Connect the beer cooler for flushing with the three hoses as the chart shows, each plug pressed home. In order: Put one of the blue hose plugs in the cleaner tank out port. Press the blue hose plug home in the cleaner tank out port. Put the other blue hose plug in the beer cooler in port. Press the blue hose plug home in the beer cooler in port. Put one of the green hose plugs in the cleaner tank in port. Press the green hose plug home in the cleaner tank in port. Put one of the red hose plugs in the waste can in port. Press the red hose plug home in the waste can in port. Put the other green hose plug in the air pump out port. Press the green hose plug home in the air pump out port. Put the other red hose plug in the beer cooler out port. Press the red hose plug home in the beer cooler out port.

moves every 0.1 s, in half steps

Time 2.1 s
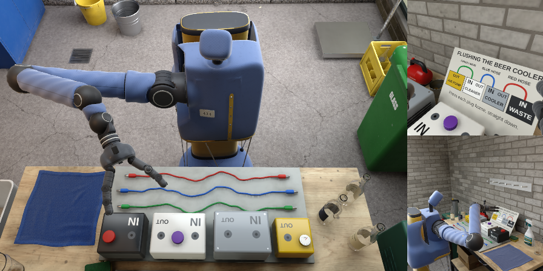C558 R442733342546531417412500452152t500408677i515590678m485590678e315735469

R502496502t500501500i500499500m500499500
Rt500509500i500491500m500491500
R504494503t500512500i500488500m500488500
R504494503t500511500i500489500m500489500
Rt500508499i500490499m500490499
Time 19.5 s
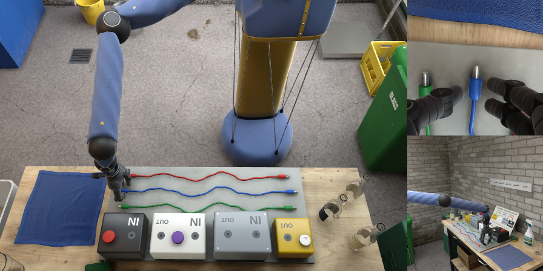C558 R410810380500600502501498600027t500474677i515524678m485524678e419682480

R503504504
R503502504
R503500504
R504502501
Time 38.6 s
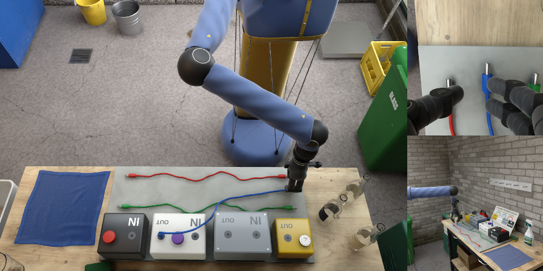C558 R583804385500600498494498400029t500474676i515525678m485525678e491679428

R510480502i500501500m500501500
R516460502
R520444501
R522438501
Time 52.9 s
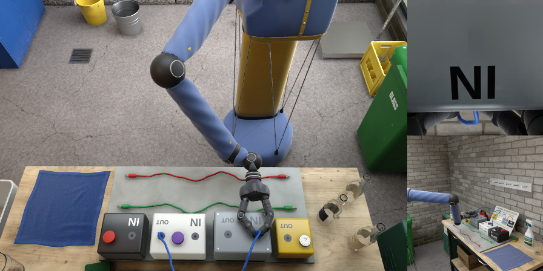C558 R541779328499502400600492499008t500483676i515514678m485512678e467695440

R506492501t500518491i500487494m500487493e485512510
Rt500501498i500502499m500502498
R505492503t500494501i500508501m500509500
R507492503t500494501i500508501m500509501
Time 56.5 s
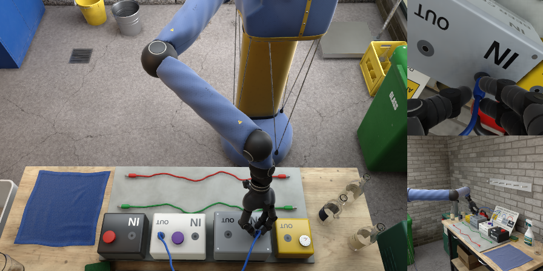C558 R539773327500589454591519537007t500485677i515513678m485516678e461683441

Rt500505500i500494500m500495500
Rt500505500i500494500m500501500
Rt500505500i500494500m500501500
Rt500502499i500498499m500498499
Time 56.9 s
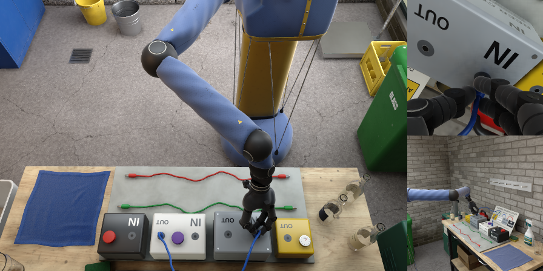C558 R539773327500589454591519537000t500490677i515506679m485515678e461683441

Rt500505498i500496498m500493499
hold
R503502504t500505498
R502510502m500494498
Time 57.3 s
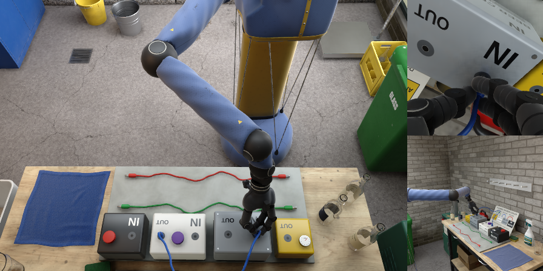C558 R539773327500589454591519537000t500490677i515505678m485514679e461683441

R502516502
R503520504
R500526502
R500530502
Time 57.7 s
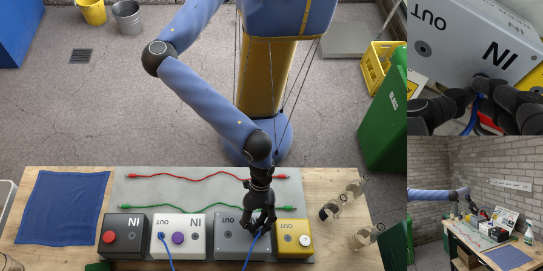C558 R540774327500588453591519537000t500490676i515504677m485513678e461684442

R500534502
R500534502
R500534502e506510497
hold
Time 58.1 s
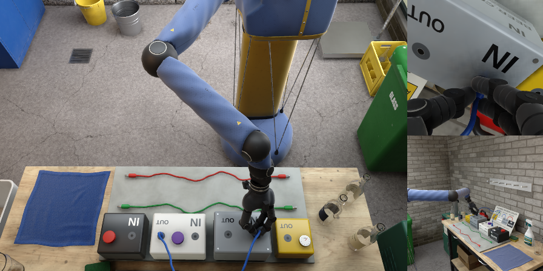C558 R539775327501588453591519536000t500490676i515504677m485513677e461685442

hold
hold
R500518502t500505499
R500504502t500499500i500505500m500501500
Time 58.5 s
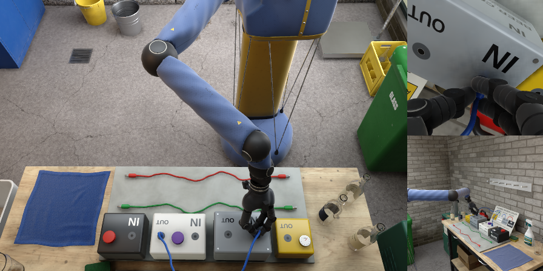C558 R539775327501588453591519537000t500490676i515504677m485514678e461684442

R502496502t500490501i500515501m500507501
R502492502t500485501i500520501m500510501
R503488508t500485501m500510501
R502486516t500492500m500507500
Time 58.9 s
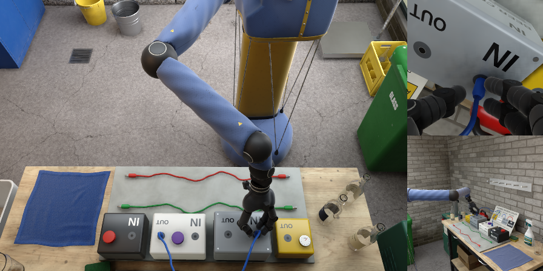C558 R539775327500589454591519537026t500475677i515522678m485523679e461683441

R502488524m500503500
R503488532
R504484542
R502478554
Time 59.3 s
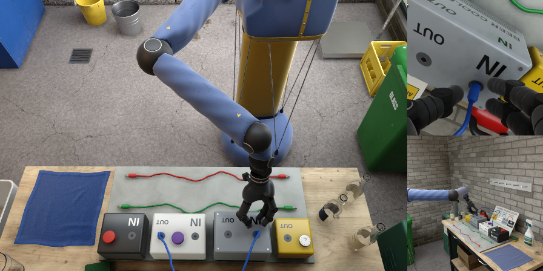C558 R539772334500589454591519537029t500474677i515524678m485525678e458683444

R494464570505492503500m500499500
R486448581507486507500e461468526
R472436581509482509500e456458529
R459434579512480510500
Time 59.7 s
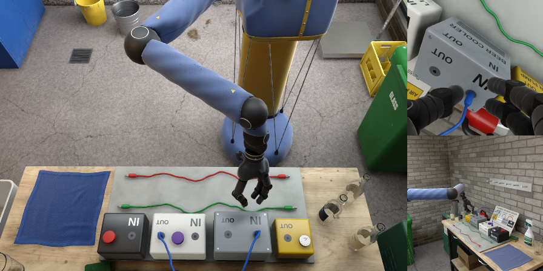C558 R535763350500590457586522545028t500474677i515524678m485524678e448676450

R443438569512480510500
R430444561511480508500e445464549
R419452556513480508500e443446555
R415456551511480508500e444448559
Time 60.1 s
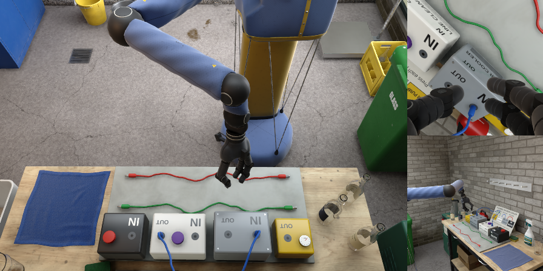C558 R518750365500593464576523561028t500474677i515525678m485524678e436666461

R410464546511478508500e447444562
R403472543511478506500e453428566
R401478539511480506500e459430565
R400484537511480506500e460460560
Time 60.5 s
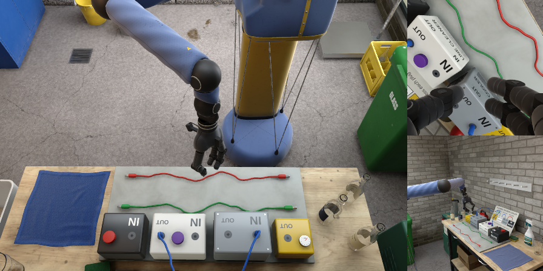C558 R496745374500596471563522574028t500474677i515525678m485524678e425652475

R400494533511480506500e462480556
R397502527511480506500e467484551
R396508523509478507500e469498547
R396512523509478507500e472510541
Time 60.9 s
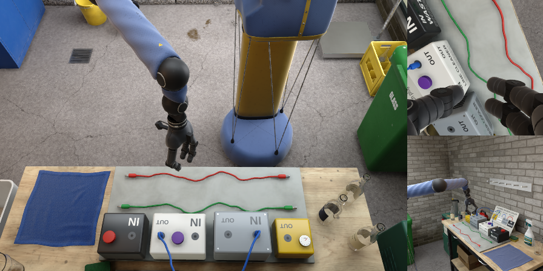C558 R473747379501598479549518585028t500474677i515525678m485524678e417648488

R398520521509480505500e476516532
R399528517509480505500e481518525
R403538512509480505500e488520514
R406544508509478505500e493522505
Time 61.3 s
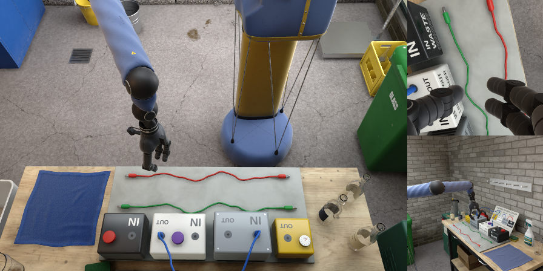C558 R453753382501599485537514592028t500474677i515525678m485524678e412652494

R411552501509478505500e499520494
R415562498509480505500e504530483
R424570491509480505500
R431576486508478503500
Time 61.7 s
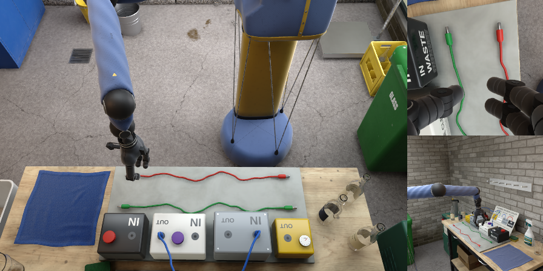C558 R432769381501600494519506598028t500474677i515525678m485524678e412657492

R444582480507478503500
R452586477507480503500
R465588471508480503500
R475588467506480501500
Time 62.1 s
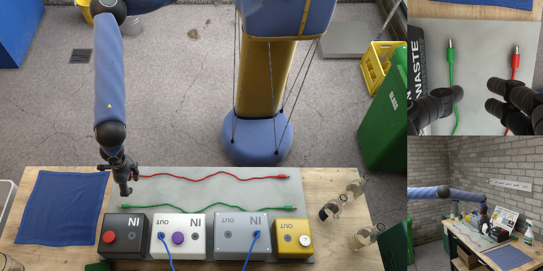C558 R422789375501600501503499600028t500474677i515525678m485524678e420664480

R487576470504484501500
R493562477502490502500e544534443
R499546482e534528457
R502532488e526534470
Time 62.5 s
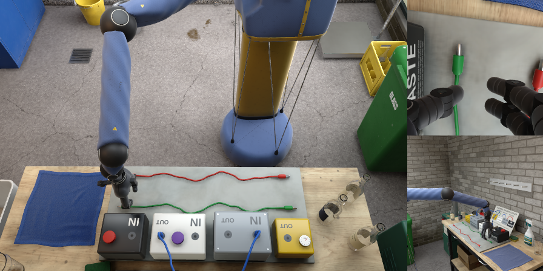C558 R420803369501600503496497600028t500474677i515525678m485524678e428670469

R503516493e515528480
Re514512486
hold
hold
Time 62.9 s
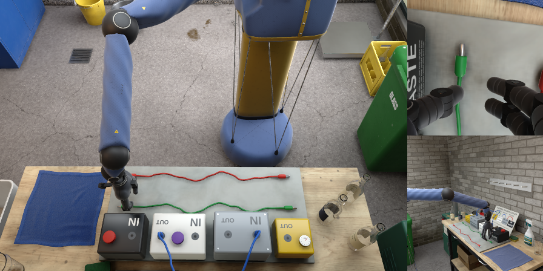C558 R420804368501600503496497600028t500474677i515525678m485524678e429672467

hold
hold
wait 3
R491498505498502502500t500492500i500508500m500508500
R479502509498504502500t500484500i500516500m500517500
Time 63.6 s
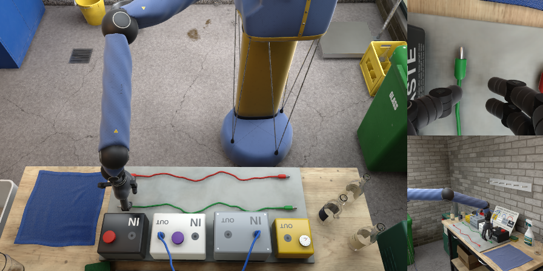C558 R419804368500600502497498600031t500472677i515526678m485525678e429672468

R475506512498504500500t500478500i500523500m500523500
R479506509496504501500
R489500508
hold
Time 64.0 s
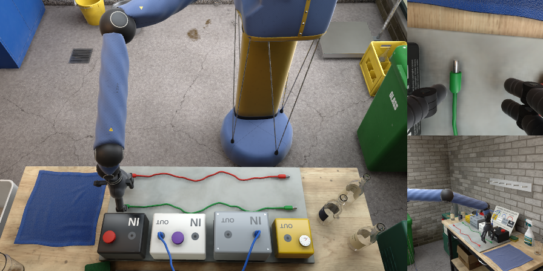C558 R414806370500600501500499600073t500452677i515547678m485547678e426673470

hold
R502496502t500499500
hold
hold
hold
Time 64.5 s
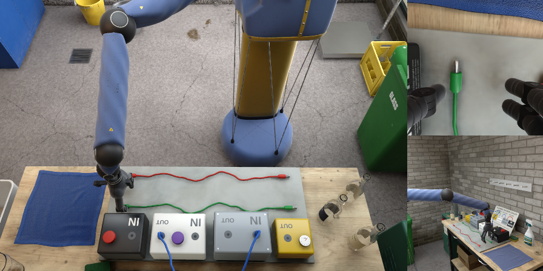C558 R414806370500600501500499600075t500450677i515548678m485548678e426673470

hold
R503496504
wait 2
R503498504
R503508504
R502518502
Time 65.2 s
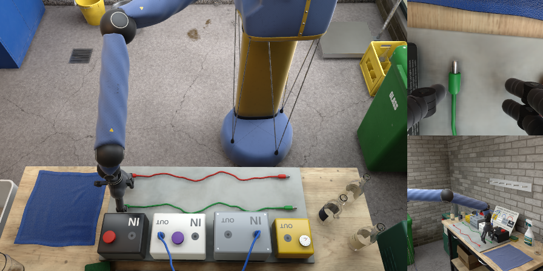C558 R414808370500600501500499600075t500450677i515548678m485548678e426674470

R502518502
R502514502t500504500i500496500m500496500
R502506502t500512500i500488500m500488500
Rt500512500i500488500
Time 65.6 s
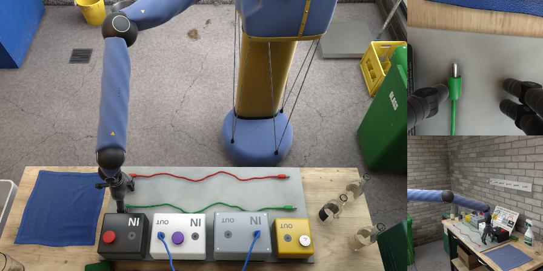C558 R414811370500600500500500600063t500456677i515542678m485542678e427676469

R504496501t500498500i500488500m500488500
R504498501502500500500i500488500m500487500
R502498502i500488500m500488500
R502496500t500511499i500498499m500498499
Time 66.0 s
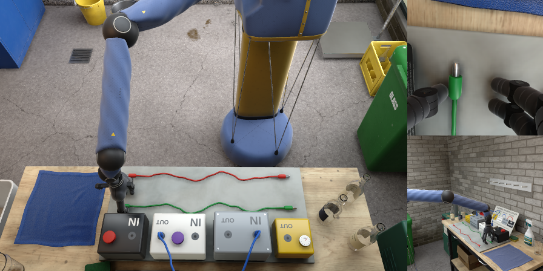C558 R414811370500600501500499600052t500453677i515528678m485527679e428677468

R502494498t500514499i500501499m500501499
Rt500515498i500500499m500500499
R502496500t500510498i500496499m500497499
Rt500508499i500494499m500494499
